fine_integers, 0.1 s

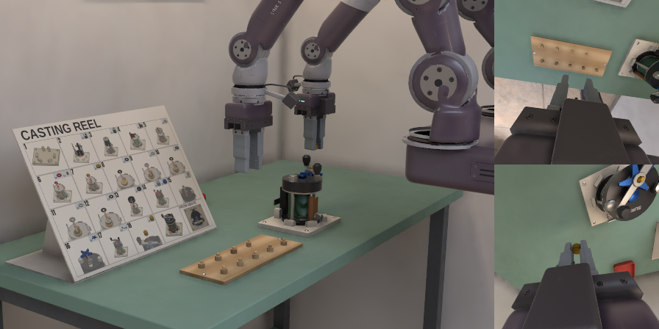R 483 -103 1015, 1 0 -100, 17 99 0, 16. L 416 266 1037, -1 1 -100, -1 -100 -1, 32. Base. Camera -415 1456 1348, 56 -80 -21, -82 -58 1
48327,-10347,101511,2630,31239,-22,1626,41583,26559,103682,-31355,99,97,3176,0,0,0

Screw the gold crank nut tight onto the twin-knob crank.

45242,-5069,103105,-48,31460,28,1163,41558,26561,103683,-31359,99,78,3176,10,-4,0
